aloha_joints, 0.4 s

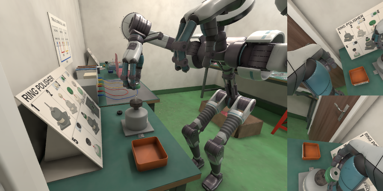R joints 149 43 -101 116 -97 57 -139, 700 -16 210, 0 -1 -100, 80 61 -1, 43, tips 21 24 153, 34 88 155, 9 88 154. L joints 132 62 -63 124 79 -95 55, 649 236 324, 0 -1 -100, -100 6 0, 73, tips 21 -12 153, 30 -105 155, 6 -104 154. Torso joints 282. Camera 956 474 373, -49 -79 -37, -85 53 1
[2.299, 1.074, -1.100, 2.156, 1.371, -1.656, 0.966, 0.61, 0.021, -0.012, 0.153, 0.030, -0.105, 0.155, 0.006, -0.104, 0.154, 2.598, 0.745, -1.770, 2.026, -1.686, 1.001, -2.418, 0.36, 0.021, 0.024, 0.153, 0.034, 0.088, 0.155, 0.009, 0.088, 0.154, 0.282]

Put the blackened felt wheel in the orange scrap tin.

[2.226, 0.946, -1.137, 2.145, 1.336, -1.514, 0.843, 0.61, 0.021, -0.011, 0.153, 0.030, -0.105, 0.155, 0.006, -0.105, 0.154, 2.612, 0.918, -1.787, 2.067, -1.662, 1.014, -2.505, 0.24, 0.022, 0.039, 0.150, 0.033, 0.079, 0.153, 0.009, 0.082, 0.152, 0.282]
